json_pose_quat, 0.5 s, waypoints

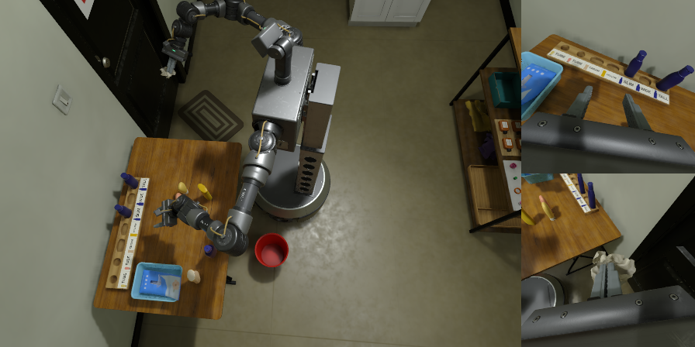R 647 -118 1017, 30 64 -71, 95 -18 24, 2. L 495 586 895, 73 29 -61, 37 -93 0, 55. Base. Camera -123 810 2344, 14 -35 -93, -97 -24 -5
{"right": {"position": [0.647, -0.118, 1.017], "rotation": [0.147, -0.682, -0.624, -0.353], "gripper": 0.002}, "left": {"position": [0.495, 0.586, 0.895], "rotation": [0.084, -0.882, -0.169, -0.431], "gripper": 0.055}, "base": [0.000, 0.000, 0.000]}

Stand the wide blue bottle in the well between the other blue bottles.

{"right": {"rotation": [0.147, -0.682, -0.623, -0.354], "gripper": 0.000}, "left": {"position": [0.302, 0.621, 0.880], "rotation": [0.055, -0.892, -0.113, -0.435]}}
